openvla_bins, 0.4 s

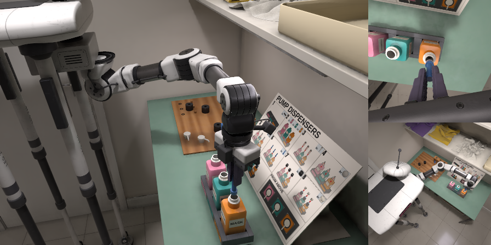R 128 142 697, 6 85 52, 53 41 -74, 11. Base. Camera 703, -6 -85 -52

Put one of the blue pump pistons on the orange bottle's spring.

129 135 133 129 128 127 17 128 128 128
